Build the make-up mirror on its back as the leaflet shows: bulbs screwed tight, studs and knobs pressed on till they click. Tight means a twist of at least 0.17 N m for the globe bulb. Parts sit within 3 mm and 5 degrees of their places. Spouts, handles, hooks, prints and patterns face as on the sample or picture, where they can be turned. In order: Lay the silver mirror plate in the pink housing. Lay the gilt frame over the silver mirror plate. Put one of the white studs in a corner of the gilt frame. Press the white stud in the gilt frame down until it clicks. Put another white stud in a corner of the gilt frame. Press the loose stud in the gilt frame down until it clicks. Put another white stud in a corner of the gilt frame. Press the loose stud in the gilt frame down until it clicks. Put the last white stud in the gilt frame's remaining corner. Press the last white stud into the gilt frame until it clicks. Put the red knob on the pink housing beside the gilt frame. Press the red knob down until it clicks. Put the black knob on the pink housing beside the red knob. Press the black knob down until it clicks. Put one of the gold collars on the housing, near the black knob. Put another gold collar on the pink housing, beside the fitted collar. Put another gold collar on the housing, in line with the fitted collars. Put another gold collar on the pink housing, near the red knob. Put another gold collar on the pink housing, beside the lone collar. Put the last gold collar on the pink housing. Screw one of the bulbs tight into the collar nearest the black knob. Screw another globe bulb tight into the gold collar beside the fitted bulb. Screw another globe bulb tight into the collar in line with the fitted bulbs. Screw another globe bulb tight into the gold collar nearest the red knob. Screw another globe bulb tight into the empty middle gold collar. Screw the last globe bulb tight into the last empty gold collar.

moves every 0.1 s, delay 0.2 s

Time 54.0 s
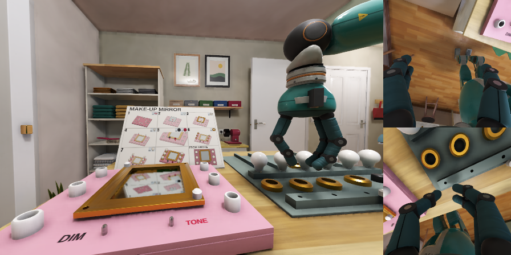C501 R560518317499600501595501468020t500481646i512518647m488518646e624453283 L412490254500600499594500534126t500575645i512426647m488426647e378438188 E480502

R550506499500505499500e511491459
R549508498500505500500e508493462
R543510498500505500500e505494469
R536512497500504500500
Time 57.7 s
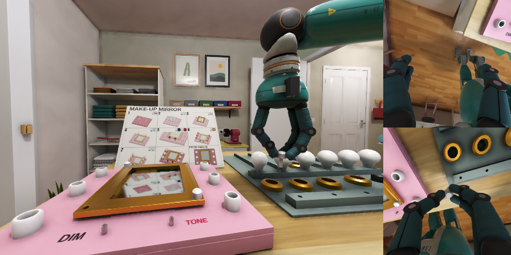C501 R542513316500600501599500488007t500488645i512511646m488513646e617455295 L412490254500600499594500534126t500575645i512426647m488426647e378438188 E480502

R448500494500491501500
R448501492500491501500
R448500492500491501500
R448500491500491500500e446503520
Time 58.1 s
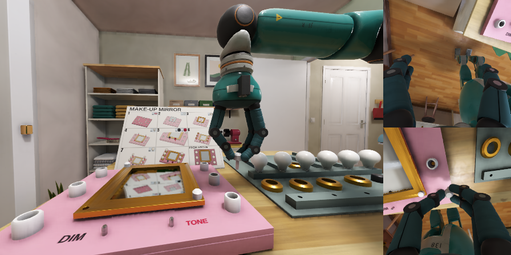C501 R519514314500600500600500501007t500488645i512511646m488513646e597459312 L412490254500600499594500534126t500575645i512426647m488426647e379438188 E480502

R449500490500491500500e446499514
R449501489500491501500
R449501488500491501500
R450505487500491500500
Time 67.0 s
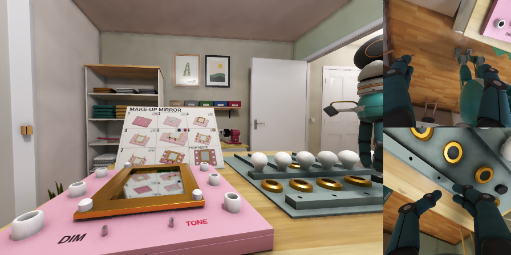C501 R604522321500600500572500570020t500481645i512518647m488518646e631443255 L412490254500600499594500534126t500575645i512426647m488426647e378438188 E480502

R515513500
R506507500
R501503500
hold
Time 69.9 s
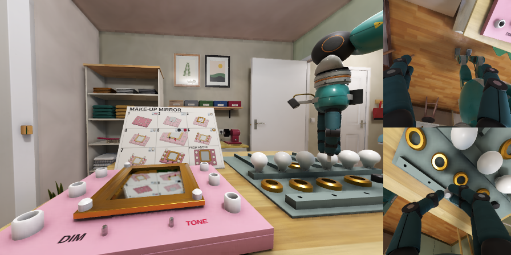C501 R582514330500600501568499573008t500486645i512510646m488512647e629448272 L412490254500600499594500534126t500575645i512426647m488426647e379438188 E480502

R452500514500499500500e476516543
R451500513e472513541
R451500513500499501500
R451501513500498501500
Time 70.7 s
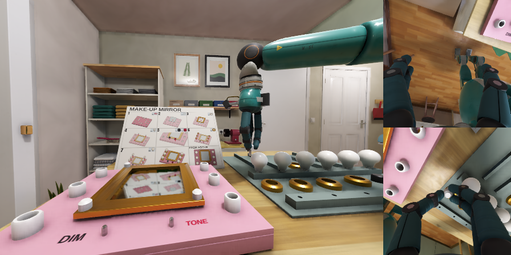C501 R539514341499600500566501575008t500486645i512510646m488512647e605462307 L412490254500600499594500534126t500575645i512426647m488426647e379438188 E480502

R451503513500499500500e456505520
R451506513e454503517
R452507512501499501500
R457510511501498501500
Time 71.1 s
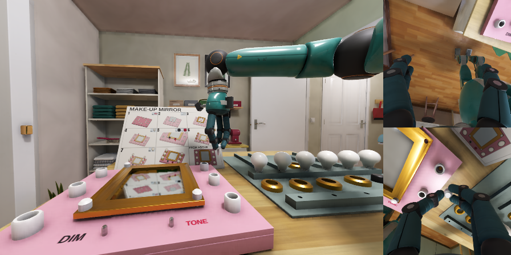C501 R517515347500600500564500576008t500486645i512510646m488512647e586466318 L412490254500600499594500534126t500575645i512426647m488426647e379438188 E480502

R465511510
R476512507
R485511504
R494508501
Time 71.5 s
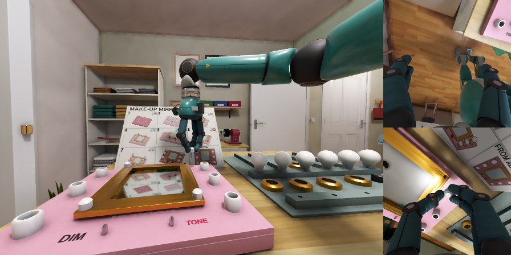C501 R499519352500600500563500578008t500486645i512510646m488512647e568468323 L412490254500600499594500534126t500575645i512426647m488426647e379438188 E480502

R499503500
hold
hold
R500501501499500500500i500497499m500496498
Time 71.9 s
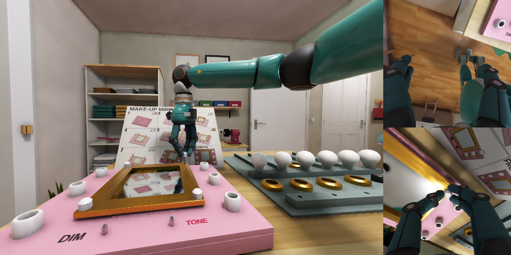C501 R495522353499600500563500578008t500486645i512510646m488512647e564470323 L412490254500600499594500534126t500575645i512426647m488426647e378438188 E480502

R501502502496500501500
R501503502496500501500
R501505501
R500506500
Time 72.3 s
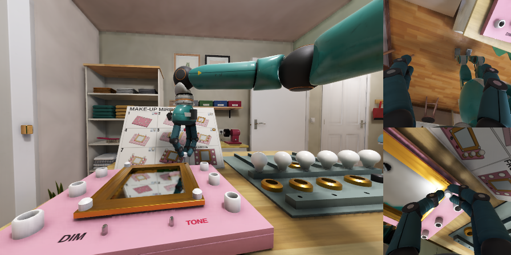C501 R495523353498600497563503577008t500486645i512511647m488512646e563470324 L412490254500600499594500534126t500575645i512426647m488426647e378438188 E480502

R500506500
R500505500
R500506499
R500506499
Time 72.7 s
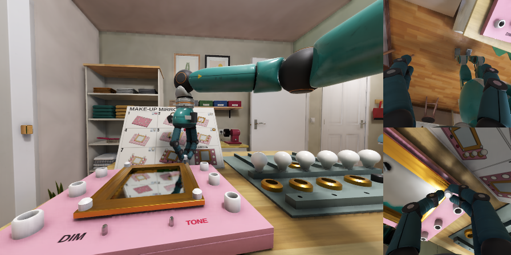C501 R495525353498600497563504577008t500486645i512511647m488512646e563472324 L412490254500600499594500534126t500575645i512426647m488426647e378438188 E480502

R500506500
R500504500
hold
hold
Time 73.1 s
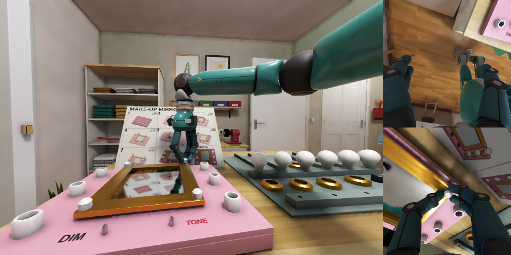C501 R495528353498600496563504577008t500486645i512511647m488512646e563473324 L412490254500600499594500534126t500575645i512426647m488426647e378438188 E480502

hold
R500500501t500503499i500498499m500498499
Rt500499500i500499500m500499500
R501500502t500498500i500502500m500501500
R501499502t500497500i500503500m500503500
R501493500502500500500t500497500i500505500m500504500
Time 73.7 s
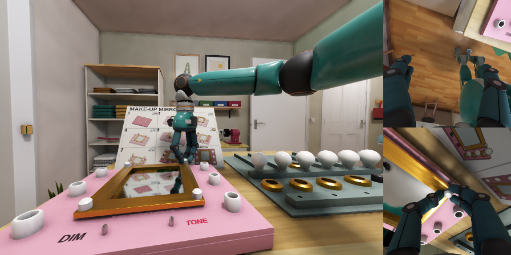C501 R495528353498600497563504577009t500486645i512511647m488512646e563473324 L412490254500600499594500534126t500575645i512426647m488426647e378438188 E480502

R500487498504500499500t500501500i500501500m500501500
R500489498t500501500i500502500m500501500
Rt500504500i500495500m500496500
R500499500t500505500i500495500m500496500
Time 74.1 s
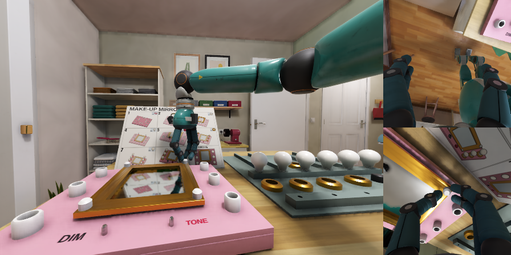C501 R495525353499600499563501578015t500483645i512514647m488515646e564471323 L412490254500600499594500534126t500575645i512426647m488426647e378438188 E480502

Rt500505500i500495500m500496500
R499502500t500505500i500494500m500495500
R499505500t500505500i500494500m500495500
R500505500t500505500m500495500
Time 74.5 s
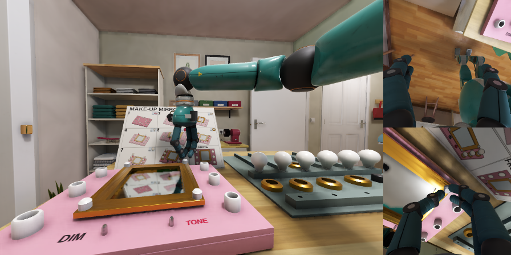C501 R495524353499600500563500578006t500488645i512510647m488512646e564471323 L412490254500600499594500534126t500575645i512426647m488426647e378438188 E480502

Rt500504500m500495500
Rt500505498i500495498m500496499
Rm500496498
R500502499t500506498i500494498m500495498
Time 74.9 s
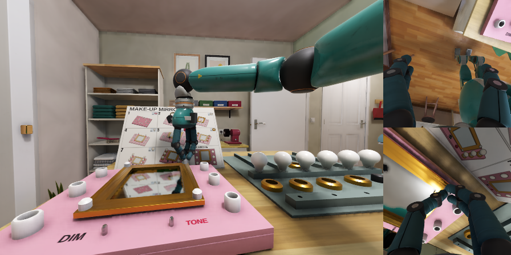C501 R495525353499600500563500578000t500493646i512505647m488507647e564471324 L412490254500600499594500534126t500575645i512426647m488426647e378438188 E480502

R500506500t500506498i500495498
R500511500t500506497i500494497m500495498
R500516500t500503498i500496498m500497499
R500519500
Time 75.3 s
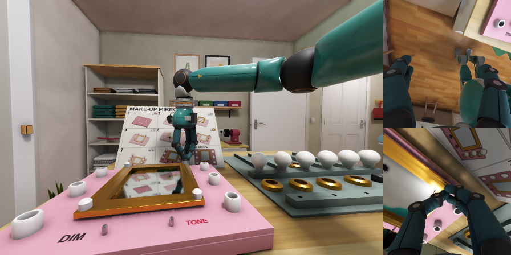C501 R495525353499600500563500578000t500495645i512503646m488504646e564472324 L412490254500600499594500534126t500575645i512426647m488426647e378438188 E480502

R500520500i500496499
Rt500504499
hold
hold
hold
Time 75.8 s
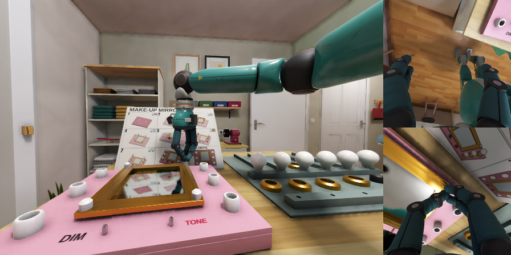C501 R490527355498600501563500578000t500495644i512503645m488504645e559473326 L407491255500600499594500534126t500575645i512426647m488426647e374439189 E480502

R500493501
R502485500
R513480499
R527481498
R540482500500501500500t500499499i500502499m500503499
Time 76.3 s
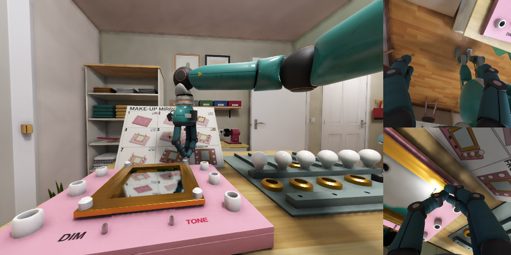C501 R495522353499600500563501578000t500495645i512503646m488504646e564470324 L412490254500600499594500534126t500575645i512426647m488426647e378438188 E480502

R548487501t500488501i500513501m500513501
R552491503500501500500t500481501i500517500m500519501
R552493505500501500500t500482501i500519501m500517501
R552495507i500512500
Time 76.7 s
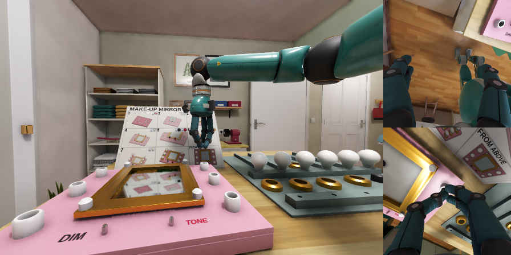C501 R511515353499600500564500577000t500492644i512506646m488507645e579467321 L412490254500600499594500534126t500575645i512426647m488426647e378438188 E480502

R552497509500501499500
R551499512
R551500514499501500500
R551501516499502500500
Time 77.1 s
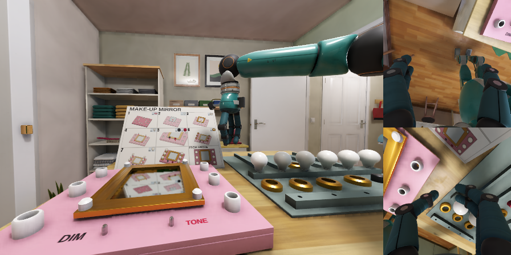C501 R534513356499600501565500576032t500475645i512523647m488524647e596465314 L412490254500600499594500534126t500575645i512426647m488426647e378438188 E480502

R550501519e518493486
R548502521e513495489
R547504522501501500500
R546509524
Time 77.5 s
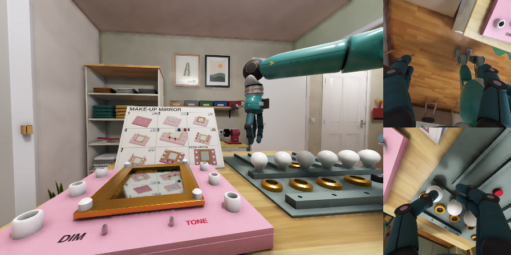C501 R557513363499600500566501575033t500474645i512524647m488524647e606463307 L412490254500600499594500534126t500575645i512426647m488426647e378438188 E480502

R545510526500501499500
R543514527500501499500
R539519527
R533523524501501500500
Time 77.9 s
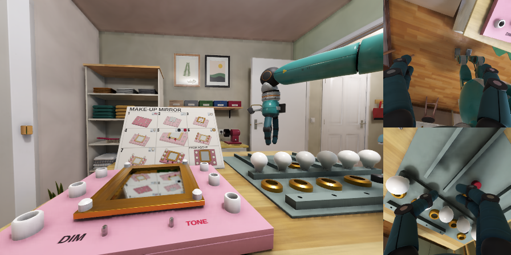C501 R577516373499600500567500574033t500474645i512524647m488524647e608464305 L412490254500600499594500534126t500575645i512426647m488426647e378438188 E480502

R526524519
R516522512500501499500
R507518506
R502510502
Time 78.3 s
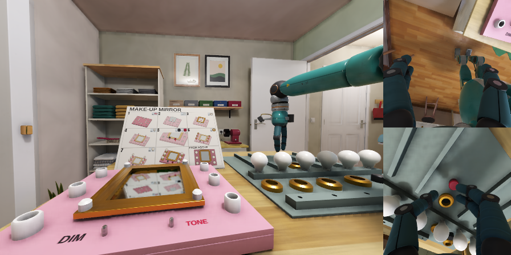C501 R592525383499600500568500573033t500474645i512524647m488524647e604469309 L412490254500600499594500534126t500575645i512426647m488426647e378438188 E480502

hold
R500500500501500500500
hold
R499500500
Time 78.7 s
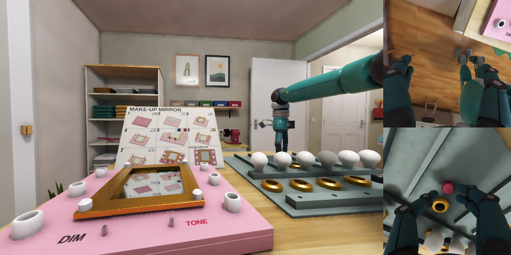C501 R594530385500600500569500573033t500474645i512524647m488524647e602472310 L412490254500600499594500534126t500575645i512426647m488426647e379438188 E480502

R499501500
R500508500
R500515500
R499515500
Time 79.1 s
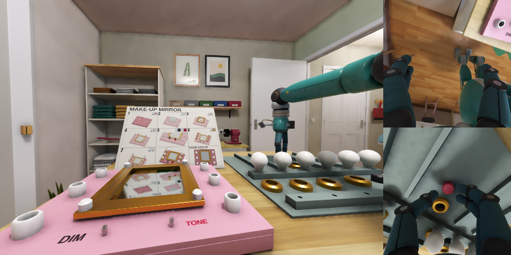C501 R594530385500600501569500573033t500474645i512524647m488524647e603472310 L412490254500600499594500534126t500575645i512426647m488426647e379438188 E480502

R499510500t500504500i500496500m500496500
R500505500t500512500i500488500m500488500
R500503500t500503499i500497499m500498499
Rt500502500i500498500m500498500
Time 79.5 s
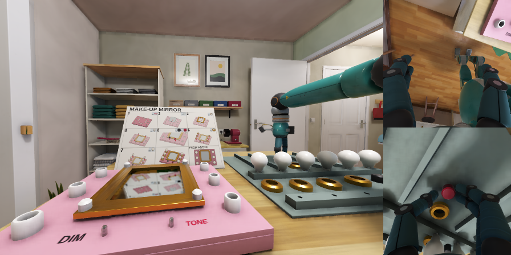C501 R594536385500600501569500573032t500475645i512523647m488524647e603474310 L412490254500600499594500534126t500575645i512426647m488426647e379438188 E480502

Rt500504499i500497499m500497499
Rt500510497i500493498m500492498
Rt500514495i500489497m500489497
R500499500
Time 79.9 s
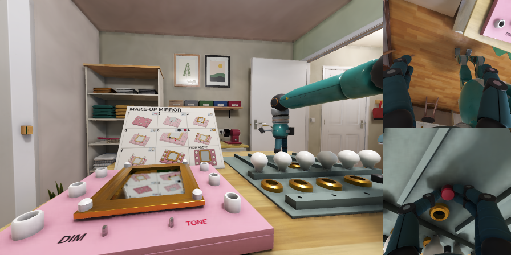C501 R594536385500600501569500573022t500480645i512519646m488519646e603474310 L412490254500600499594500534126t500575645i512426647m488426647e379438188 E480502

R500493500i500490497
R499484499
R495475496500501500500
R489470490500502500500
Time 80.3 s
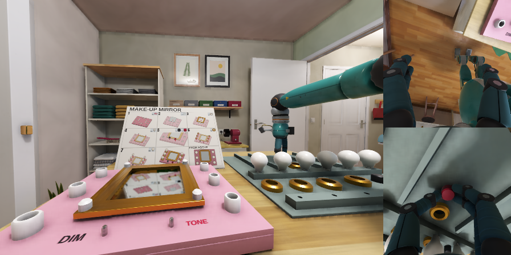C501 R594535385500600501569500573018t500482645i512517646m488518646e603474310 L412490254500600499594500534126t500575645i512426647m488426647e379438188 E480502

R480469482500503500500
R472471475499504500500
R467476470499505500500
R464481467500505500500
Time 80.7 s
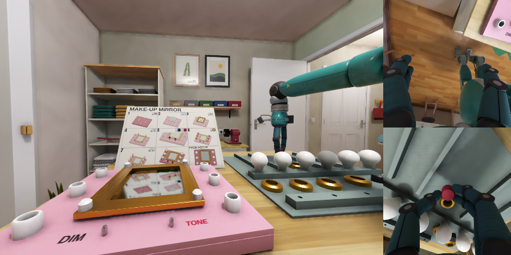C501 R589523381500600501571499571018t500482645i512517646m488518646e607468307 L412490254500600499594500534126t500575645i512426647m488426647e379438188 E480502

R463487466500506500500e509488490
R462491466499506501500e505490493 Le500501500
R461495465499506501500
R461500464499506500500
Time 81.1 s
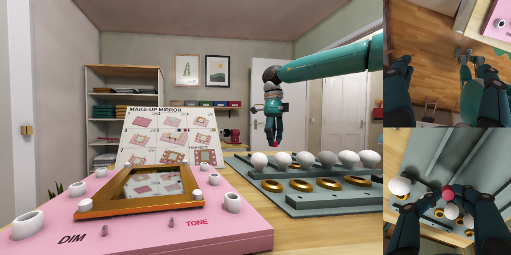C501 R574515367500600501576499565018t500482645i512517646m488518646e612463302 L412490254500600499594500534126t500575645i512426647m488426647e379437188 E480502

R462496466500506500500
R461500465499506501500
R461501465499506501500
R461500466499506500500
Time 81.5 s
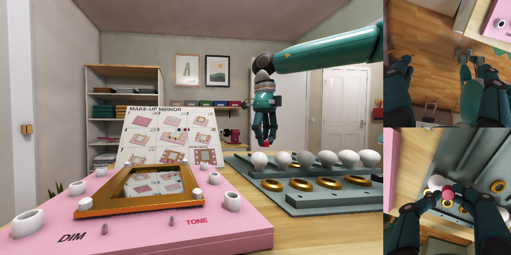C501 R557513352500600501581499558018t500482645i512517646m488518646e612460301 L412490254500600499594500534126t500575645i512426647m488426647e379438188 E480502

R461500466500506500500
R462500466500506501500e483499513
R462500465499506501500e480498514
R462500465499506500500
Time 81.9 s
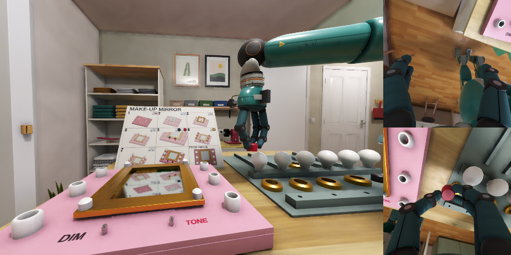C501 R539513336500600501586499550018t500482645i512517646m488518646e607461306 L412490254500600499594500534126t500575645i512426647m488426647e379438188 E480502

R462501466500506500500
R461502466500506500500
R461504466499506501500
R462507466499506501500
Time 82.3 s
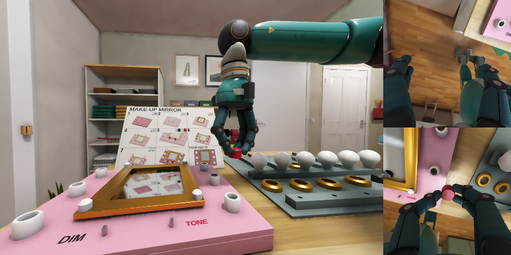C501 R522514321500600501590500543018t500482645i512517646m488518646e596462313 L412490254500600499594500534126t500575645i512426647m488426647e379437188 E480502

R463510466500506500500e456501514
R463512467500506500500
R468516471500505500500
R474519477499504501500
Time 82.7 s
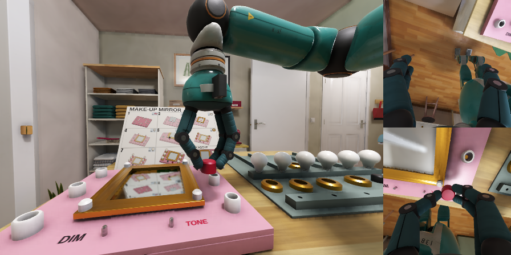C501 R505516306500600500594500535018t500482645i512517646m488517646e578463320 L412490254500600499594500534126t500575645i512426647m488426647e379437188 E480502

R483517485
R492515492500501500500
R497509497
R499503499500500501500
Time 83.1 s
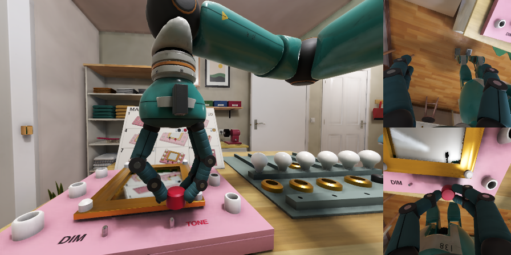C501 R494524296500600500596500529018t500482645i512517646m488517646e564468323 L412490254500600499594500534126t500575645i512426647m488426647e379437188 E480502

hold
hold
R500500501
R500501501500500499500
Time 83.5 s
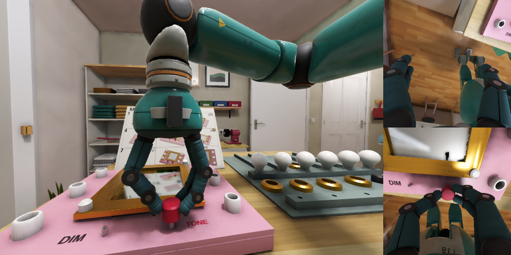C501 R493526295499600500596501529018t500482645i512517646m488517646e562469323 L412490254500600499594500534126t500575645i512426647m488426647e379437188 E480502

R500503502
R500504501
R500505500
R500505500
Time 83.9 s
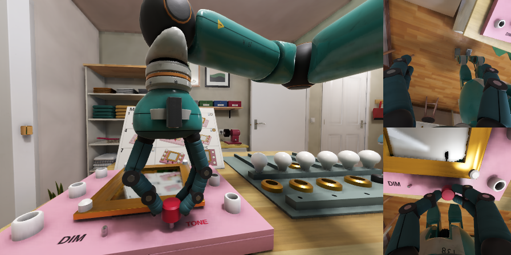C501 R493527295500600500596500529018t500482645i512517646m488517646e562469323 L412490254500600499594500534126t500575645i512426647m488426647e379437188 E480502

R500504500
R500504500
R500505500
hold
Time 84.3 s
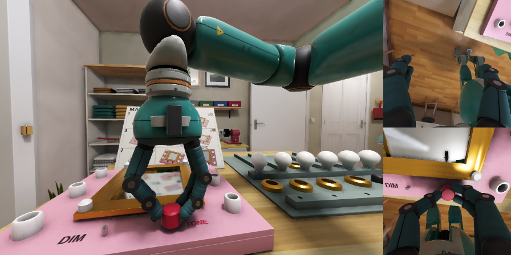C501 R493529295500600500596500529018t500482645i512517646m488517646e562471323 L412490254500600499594500534126t500575645i512426647m488426647e379437188 E480502

hold
hold
R501500501t500506498i500495498m500495498
Rt500499500i500499500m500499500
